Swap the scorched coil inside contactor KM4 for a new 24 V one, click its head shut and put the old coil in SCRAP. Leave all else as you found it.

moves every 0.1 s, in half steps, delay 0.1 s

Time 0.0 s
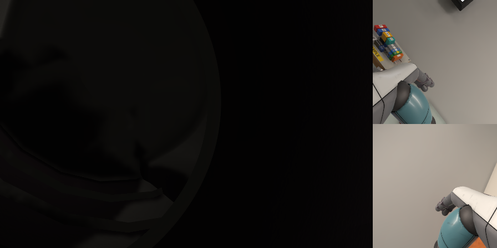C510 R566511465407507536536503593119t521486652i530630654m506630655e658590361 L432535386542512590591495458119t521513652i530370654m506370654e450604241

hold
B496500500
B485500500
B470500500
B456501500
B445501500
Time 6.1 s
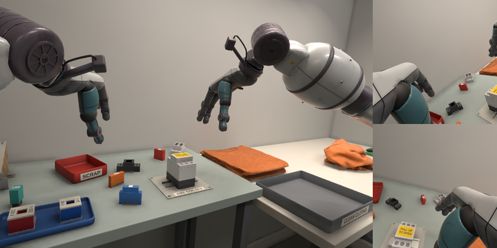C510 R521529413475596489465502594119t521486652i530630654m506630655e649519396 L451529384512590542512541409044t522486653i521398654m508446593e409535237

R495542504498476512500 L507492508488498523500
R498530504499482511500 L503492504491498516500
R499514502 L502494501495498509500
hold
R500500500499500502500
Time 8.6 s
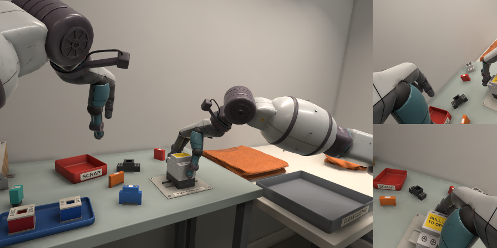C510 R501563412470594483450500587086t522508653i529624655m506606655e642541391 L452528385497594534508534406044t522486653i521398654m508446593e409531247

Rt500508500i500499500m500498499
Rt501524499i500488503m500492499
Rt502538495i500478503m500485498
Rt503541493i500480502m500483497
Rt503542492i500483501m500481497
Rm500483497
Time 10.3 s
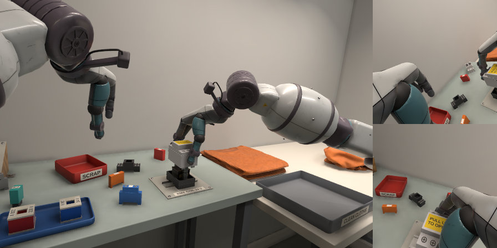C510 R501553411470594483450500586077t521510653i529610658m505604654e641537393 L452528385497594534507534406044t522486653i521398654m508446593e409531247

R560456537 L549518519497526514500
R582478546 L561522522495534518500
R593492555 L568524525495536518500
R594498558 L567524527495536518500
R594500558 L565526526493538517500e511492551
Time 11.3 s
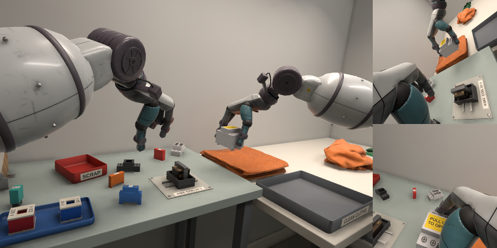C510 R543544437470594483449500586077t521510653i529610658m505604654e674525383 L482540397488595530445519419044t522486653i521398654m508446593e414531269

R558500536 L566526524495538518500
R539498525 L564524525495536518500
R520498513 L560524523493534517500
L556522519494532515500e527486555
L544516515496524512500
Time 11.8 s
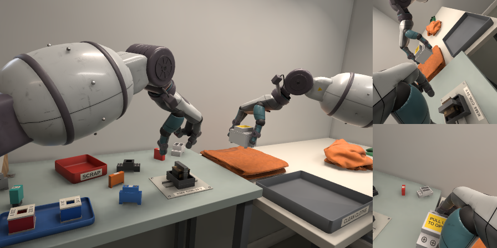C510 R554544444470594483450500586077t521510653i529610658m505604654e682522379 L497546402483594530421506438044t522486653i521398654m508446593e422530285

L531510510498516508500
L515504506
L504500502500504500500
L498500499
hold
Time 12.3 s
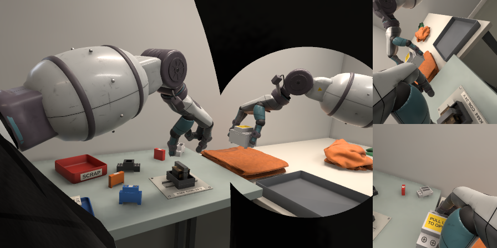C510 R554544444470594483450500586077t521510653i529610658m505604654e682522379 L504548405482593531414500449044t522486653i521398654m508446593e425528292

L500504500t500498500i500502500
L496524507t500495500i500505500
L492546514i500505500
L489564521t500495500i500505500
L489568524t499496500i500505500
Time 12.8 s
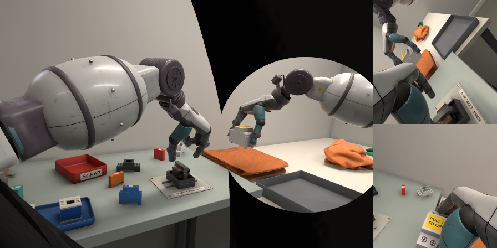C510 R554544444470594483450500586077t521510653i529610658m505604654e682522379 L503554407482593531414500450037t522482653i521403654m508446593e426531292

Rt504544492i500488501m501485498 L491558520t499496500i500505500
L495542513t500497500i501505500
L496520507t500496500i500505500
L499508502t500496500i500504500
Lt500496500i500504500
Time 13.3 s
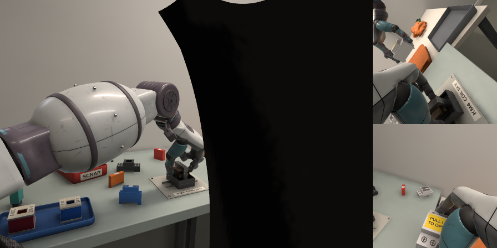C510 R554544444470594483450500586077t521510654i529610658m506604654e682522379 L501566411482593531414500450028t521476653i522410655m508446593e428537291

Lt500496500i500504500
Lt500496500i500504500
Lt500496500i500504500
Lt500500499i500501500
Lt501493499i501507499m500500498
Lt501485497i502515497m500501496
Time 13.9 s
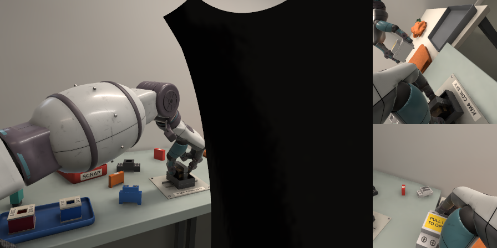C510 R554544444470594483450500586077t521510654i529610658m506604654e682522379 L501566411482593531414500450022t521472653i522414655m508446593e428537291

Lt502479495i503520494
Lm500500496
Lt501478495i503521494m500500496
L500496500m500500496
L498476499m500500496e495480504
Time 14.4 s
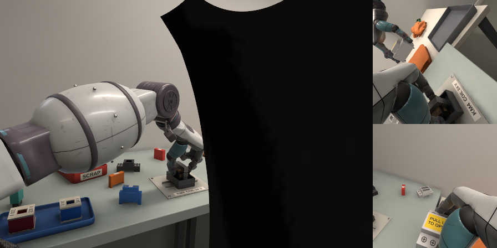C510 R554544444470594483450500586077t521510654i529610658m506604654e682522379 L501566411482593531414500450018t522470653i523416654m509446587e428537291

L498452499
L490436493t502479495m500500496
L478440486
L447458471m500499497
L421480457
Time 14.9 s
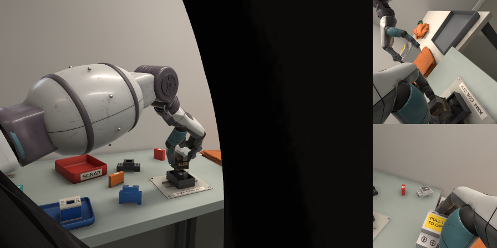C510 R554544444470594483450500586077t521510654i529610658m506604654e682522379 L500557410482593531414500450018t521470653i523416654m509446582e426531291

L403502448e454496421
L405514449m500499498e460498419
L428540461
L456562476
L481570490
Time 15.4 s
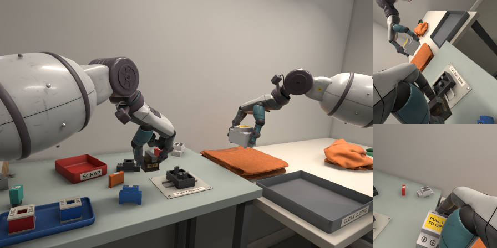C510 R553544444470594483450500586077t521510654i529610658m506604654e682522379 L478556398482593532414501450019t521470653i523416654m509445578e416531273

L494558499
Rt504545491i499489500 L500542500
L500526500
L501512498
hold
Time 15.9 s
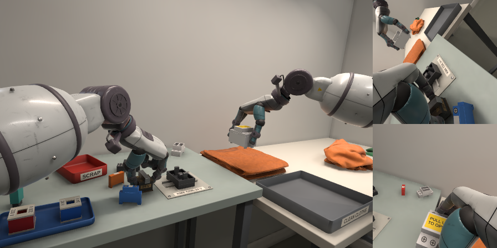C510 R554544444470594483450500586077t522510654i529610658m506604654e682522379 L476569397482593531414500450019t521470653i523416654m509444578e417537269

hold
L500500500
Lt502484496i503516496
Lt501495499i501505499
L500498500t500501500i500499500
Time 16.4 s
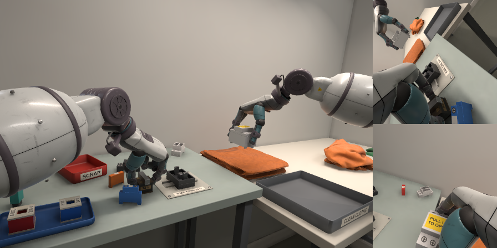C510 R554544444470594483450500586077t522510654i528611658m506604654e682522379 L476570397482593531414500450020t521470653i523415655m509444578e417538269

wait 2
Lt500501500i500499500
L500498500t500503500i500497500
L502490496t500506500i499493500m500501504
L505478491t500509500i499491500m500501507
L509456484t500510500i499490500m500499509e490476497
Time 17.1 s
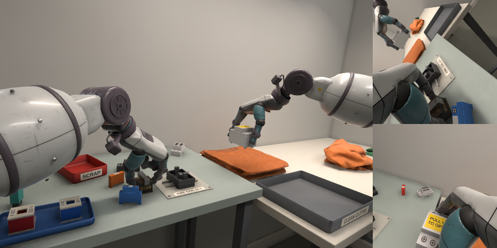C510 R554544444470594483450500586077t522510654i528611658m506604654e682522379 L476570397482593531414500450027t521475653i522410655m509445579e417537269

L512438477500498500500t500509500i499491500m500500508e486466497
L509426471500492500500t500505500m500500507
L506430467500486500500
L496448470500478500500
L485472474498470499500m500500501
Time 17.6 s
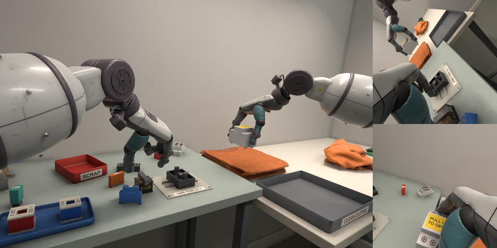C510 R554544444470594483450500586077t522510654i528611658m506604654e682522379 L478555391480593531416500445044t521486653i521398655m509445592e413530267

L477490479498464499500
L474498481501462498500
L474502481501462498500
L472502480500462500500
L473500479500460500500
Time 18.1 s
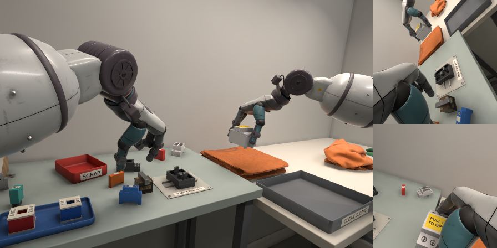C510 R554544444470594483450500586077t522510654i528611658m506604654e682522379 L472551385473594523437501423044t521486653i521398655m509445592e411528261

L475502480500460500500e496494486
L474502481500462500500
L474500481500462500500
L472502480500462500500
L472500480500462500500
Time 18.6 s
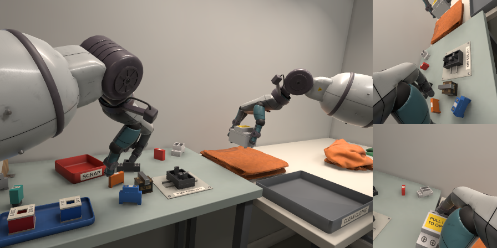C510 R554544444470594483450500586077t522510654i528611658m506604654e682522379 L466551380468594513464501407044t521486653i521398655m509445592e410528258

L472502480500462500500
Rt502545491m500486498 L473502483500460500500
L473502483498460499500
L474500481498460499500e501496510
L472500480499462502500e500494509
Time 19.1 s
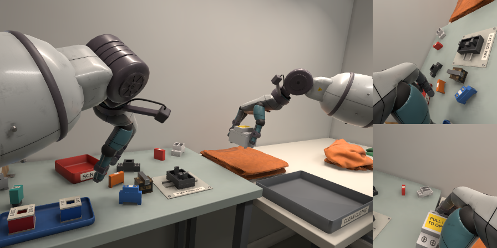C510 R554544444470594483450500586077t521510654i528611658m506604655e682522379 L457552374466594500502501400044t521486653i521398655m509445592e411529258

L472500480499462502500e501498510
L472502480500462500500e503502511
L473500483500462500500e503500511
L475502484498466499500
L480500487497472501500
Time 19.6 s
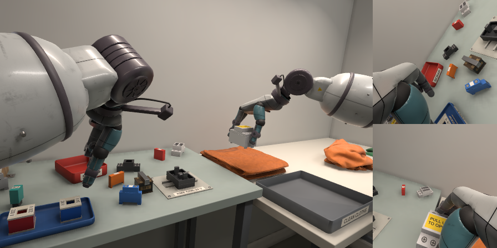C510 R554544444470594483450500586077t521510654i528611658m505604655e682522379 L450552368469594489535501406044t521486653i521398655m509445592e411529259

L485502490499480502500
L489500494499486502500
Ri500489500 L495500497500492500500
hold
L501500498
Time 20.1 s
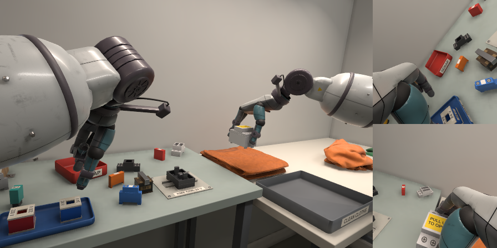C510 R554544444470594483450500586077t521510654i528611658m505604655e682522379 L447552366471594483551500414044t521486653i521398655m509445592e411529261

hold
L498504499t500498500i500501500
L495522497t500495500i500505500
L490546493t500495500
L485562490t500495500i500505500
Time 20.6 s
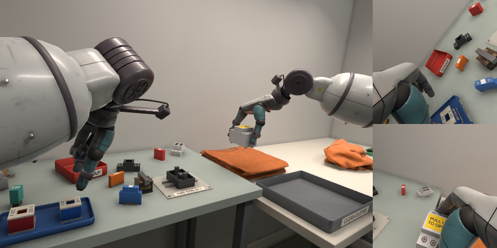C510 R554544444470594483450500586077t521510654i529611658m505604655e682522379 L446554365471594483551500414041t521484653i521399655m509445592e411530260

L482566488t500496500i501505500e497520467
L484556491t500496500i501505500e497514471
L488544493t500497500i501505500
L493522496t500496500i500505500
Lt500496500i500505500
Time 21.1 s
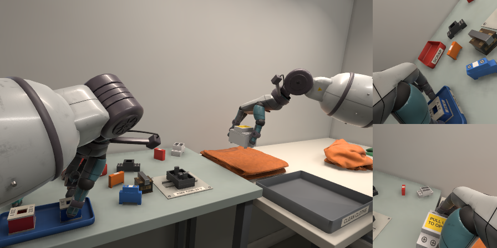C510 R554544444470594483450500586077t521510654i529611658m505604655e682522379 L443568363471594483551500414032t521478653i522407655m509445592e411535253

Lt500496500i500505500
Lt500496500i501505500
Lt500496500i501506500
Lt500496500i501506500
Li500504499
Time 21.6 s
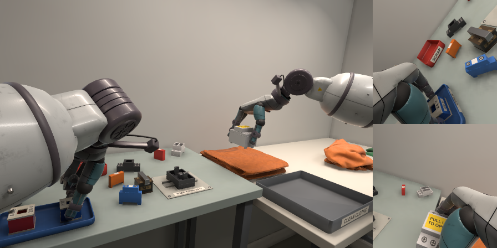C510 R554544444470594483450500586077t521510654i529611658m505604655e682522379 L442569363471594483551500414022t521473653i523415655m509445592e411535252

Lt501488498i501511497m500500497
Lt502480495i503518495m500501496
Lt502478494i503519494m500500496
Lt502478494i503521494m500500496
Lm500500496
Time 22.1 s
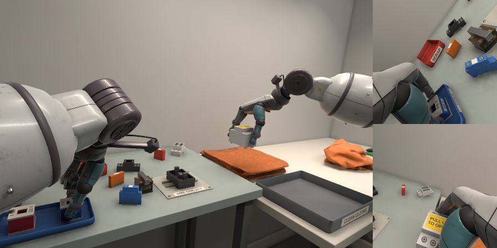C510 R554544444470594483450500586077t521510654i529611658m505604655e682522379 L442570363471594483551500414019t522471653i523416655m509446589e411535252

L500496500t502479495m500500496
L500480500m500500496
L502458501500502500500
L509432505500506500500m500500496
L516420509500510500500e496466525
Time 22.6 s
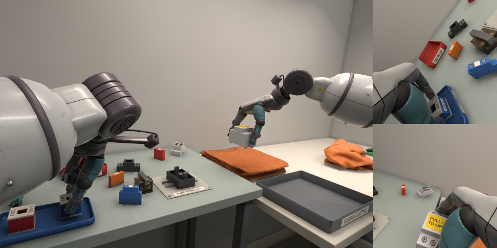C510 R554544444470594483450500586077t521510654i529611658m505604655e682522379 L442566363471594483550500414019t522471653i523416655m509445583e411534253

L528430520500520500500e498468529
L539452528498528499500m500499498e501478528
L547476535498536499500e505492525
L549492540500538500500e506498523
L551500541500540500500e506502522
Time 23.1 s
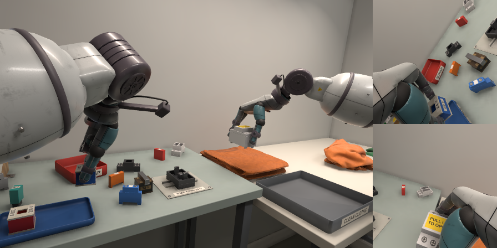C510 R554544444470594483450500586077t521510654i529611658m505604655e682522379 L450551369468594489532500405020t522471653i523416655m509445578e411528260

Ri500490501m501486499 L553500540500540500500e506500522
L553500540502540501500
L553500540501540498500
L552500539501540498500
L552500539501540498500
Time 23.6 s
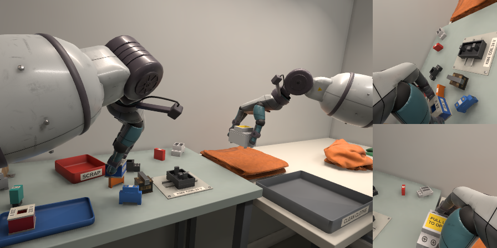C510 R554544444470594483450500586077t521511653i529611658m506605655e682522379 L462551379465594499501500400020t522471653i523416655m509444578e413529266

L552502539500540500500
L552500539500542500500
L551500541501542498500
Rt504543492m500484498 L551500541501540498500e512498529
L552500539501540498500e514496533
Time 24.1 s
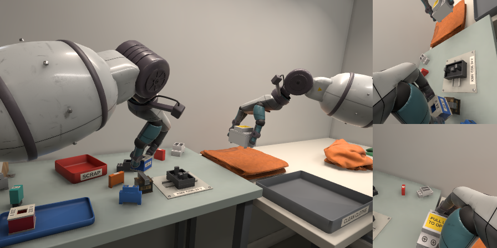C510 R554544444470594483450500586077t521511653i529611658m506605655e682522379 L477551391468594512462499407020t522471653i523416655m509444578e416530274

L550500538500540500500e515498535
L550500538501540498500e518502537
L549500540501540498500e521500541
L551498541500540500500
L549500540500538500500
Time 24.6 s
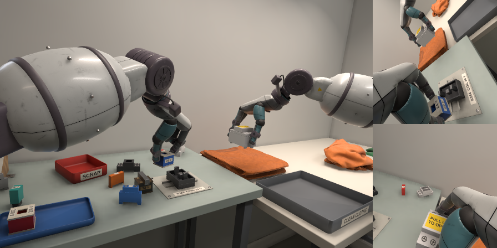C510 R554544444470594483450500586077t522511654i529611658m506605655e682522379 L490551401475594523432500426020t522471653i523416655m509444578e420529284

L545506535500534500500
L537516529501530498500
L524528520501520498500
L510532510500510500500
L504522502
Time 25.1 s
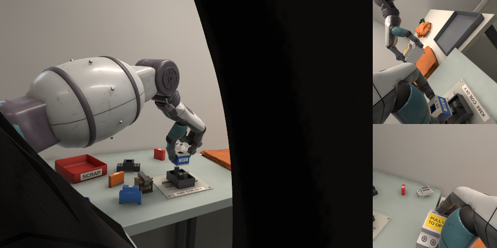C510 R554544444470594483450500586077t522511654i529611658m506605655e682522379 L500554410483594529415500448020t522471653i523416655m509444578e427531293

hold
hold
L500498500
L500500500501500498500
L499502502500500496500
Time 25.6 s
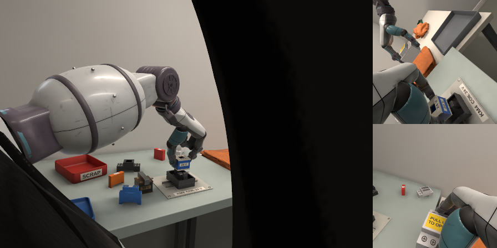C510 R554544444470594483450500586077t522511654i529611658m506605655e682522379 L501557411483594529414500449020t522471653i523416655m509444578e427532293

Rt502544492 L499504502500502491500
L499506502
L499508502
L500508500
L500508500
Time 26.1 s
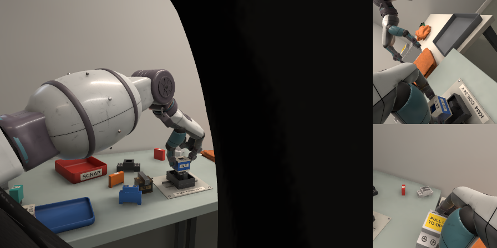C510 R554544444470594483450500586077t522511654i529611658m506605655e682522379 L501559411487595529413504450020t522471653i523416655m509444578e427534292

L500508500
L500508500
L501508498
L500508500
L500508500
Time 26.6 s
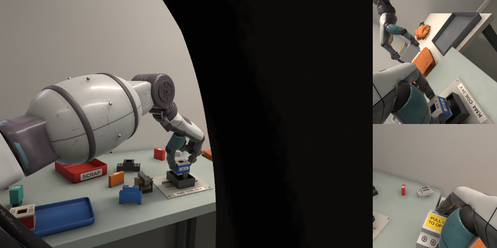C510 R554544444470594483450500586077t522511654i529611658m506605655e682522379 L501561411487595529413504450020t522471653i523416655m509444578e428536292

L500508500
L501508498
L500510500
L500512500
L500512500
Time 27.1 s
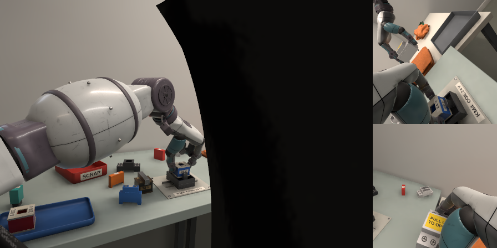C510 R554544444470594483450500586077t522511654i529611658m506605655e682522379 L501563411487595529413504450020t522471653i523416655m509444578e428537291

L501512498e497500496
L500510500
L500506500
hold
hold
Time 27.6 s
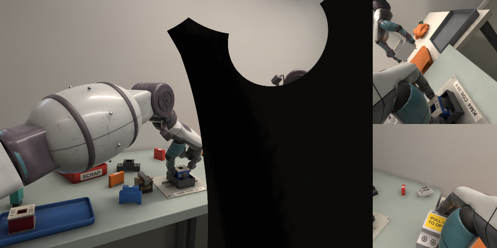C510 R554544444470594483450500586077t522511654i529611658m506605655e682522379 L501566411487595529413504450020t521471653i523416655m509444578e428537291

hold
Lt501489498i502511498
Lt501500500i500501500
Lt500501500i500499500
hold
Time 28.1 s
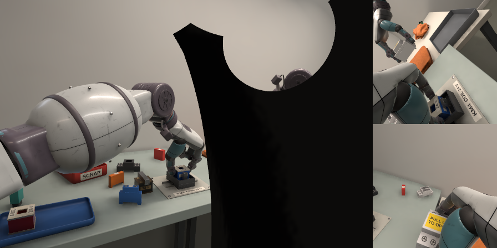C510 R554544444470594483450500586077t522511654i529611658m506605655e682522379 L501566411487595529413503450021t521472653i523415655m509444578e428537291

Lt500501500
L500498500i500500499
L500490496t500505500i499495500m500500501
L502476492t501509500i499490500m500501507
L505456487500498500500t501511500i499488500m500502509
L506444481499496497500t500510500i499489500m500502509
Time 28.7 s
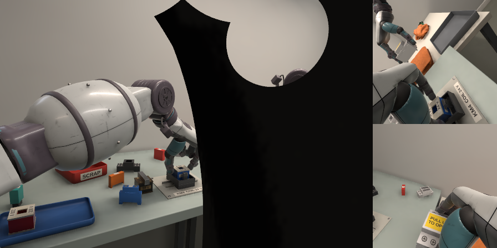C510 R554544444470594483450500586077t522511654i529611658m506605655e682522379 L501563410487595529414504450032t521479653i522407655m509445583e427537291

L499450481498488495500t500510500i500490500m500500507
Rt501543492i501490501 L488466484496480491500t500510500i500490500m500499505
L479482489496474486500t500508500i500492500
L473494490495470484500t500504500
L471500491495466484500m500500501e485506469
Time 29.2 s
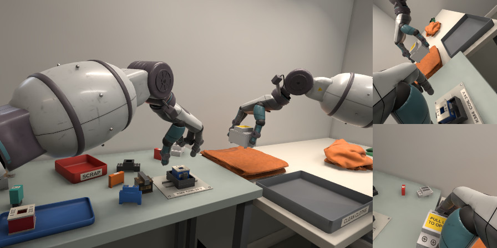C510 R554544444470594483450500586077t521511654i529612658m506605655e682522379 L499554406490596525423508437055t521494653i521391655m509446592e424534288

L471496491495464484500
L472496489495464484500
L472500489494464481500
L472500489494464481500
L471498491495464484500
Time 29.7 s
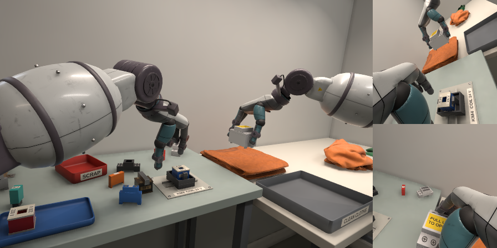C510 R554544444470594483450500586077t521511654i530612658m506605655e682522379 L492553403498598518449515415056t521494653i521390655m509446593e421536281

L471498491495466484500
L472498489495466484500
L470498488495464484500
L470498488495464484500
Rt503543492 L470498488495464484500e492504477
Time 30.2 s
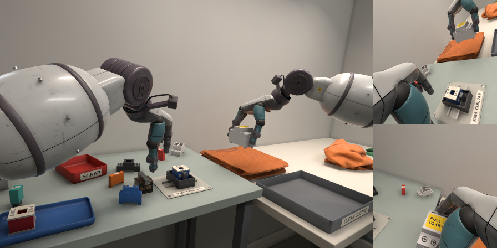C510 R554544444470594483450500586077t521511654i530612658m506605655e682522379 L485553400508599514480516403056t521494653i521390655m509446593e420539275

L472498489495464484500e493502480
L472500489493466483500
L472500489493466483500
L470498488495464484500
L470498488495464484500
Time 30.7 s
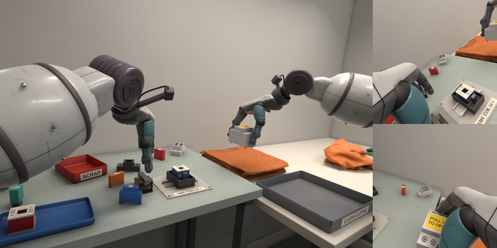C510 R554544444470594483450500586077t521511654i530612658m506605655e682522379 L478553397519597514514511402056t521494653i521390655m509446593e418541269

L470498488495466484500
L472498489495466484500
L475498491494468485500
L480500491495474488500
L485500494498482492500
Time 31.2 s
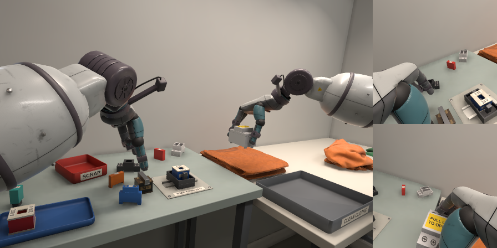C510 R554544444470594483450500586077t521511654i530612658m506605655e682522379 L471552395529594517543503410056t521494653i521390655m509446593e418544266

Rt504543492i499490501 L489500494498488495500
L495500497499492497500
hold
hold
L507520504t500497500i500501500e503502504
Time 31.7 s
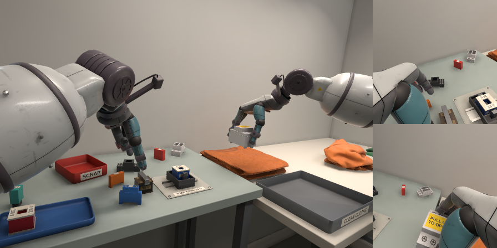C510 R554544444470594483450500586077t522511654i529612658m506605655e682522379 L469552394531593518551500414056t521494653i521390655m509446593e418545265

L514542508t500494500i500504500e507514504
L519558510500498500500e513524505
L520558513500498500500t500495500i500504500
L519550510t500495500i500504500
L514540508i500504500
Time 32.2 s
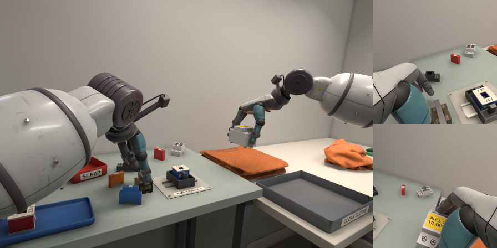C510 R554544444470594483450500586077t522511654i529612658m506605655e682522379 L473563396530594518551500414047t521488653i521395655m509446593e420549266

L505520503t500496500i500505500
Lt500496500i500505500
Lt500496500i500505500
Lt500496500i500505500
L500500500t500496500i500505500
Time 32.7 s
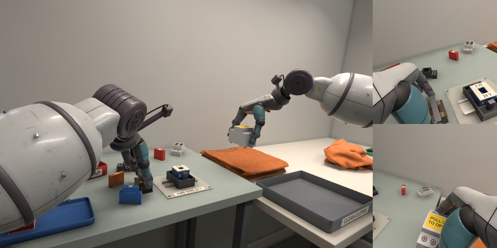C510 R554544444470594483450500586077t522511654i529612658m506605655e682522379 L475567397530594518551500414037t521482653i521402655m509446593e422551266

Lt500501500i500501500
Lt500493499i501508499m500500498
Lt501484498i502516498m500501496
Lt502478497i503521497
Lm500500496
Lt502477496i503522496m500500496
Lm500500496
